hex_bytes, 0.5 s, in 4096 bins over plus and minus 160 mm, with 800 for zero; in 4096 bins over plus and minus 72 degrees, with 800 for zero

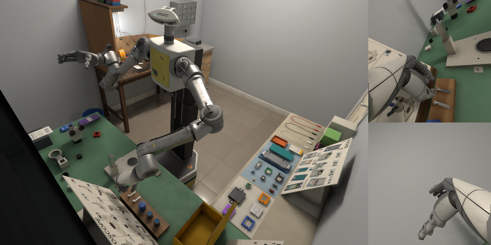R -509 401 932, -6 -4 -100, -96 -27 7, 104, tips 9 -10 133, 25 112 135, 7 113 135, -11 113 131. L -213 865 546, -1 100 -3, 100 1 -7, 22, tips 15 -31 134, 25 -69 136, 6 -70 135, -11 -44 71. Base. Camera 956, 4 62 78, 100 -7 0

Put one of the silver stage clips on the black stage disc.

8008008008008008000008008008008008008008008008008008008007E08008227EE81D80CC8B800800800800800800800800800800800800800800800
